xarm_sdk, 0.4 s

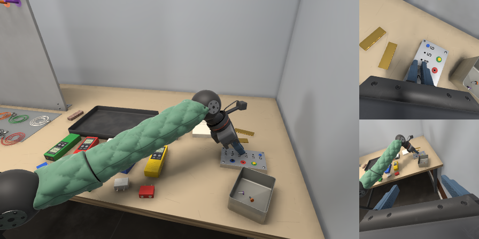R 572 -109 276, 57 66 -49, 74 -67 -2, 110. L 943 319 32, 53 -23 -82, -40 -92 0, 10. Camera 559 -88 479, 33 79 -52, 92 -40 -3
right.set_servo_cartesian([572.1, -108.8, 275.7, -177.1, -60.5, 45.5])
right.set_gripper_position(850)
left.set_servo_cartesian([943.1, 318.9, 31.6, -180.0, -35.4, -23.3])
left.set_gripper_position(74)

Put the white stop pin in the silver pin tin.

right.set_servo_cartesian([572.4, -108.7, 275.6, -177.2, -60.6, 45.6])
left.set_servo_cartesian([943.4, 318.0, 45.4, -180.0, -35.3, -23.3])
left.set_gripper_position(51)
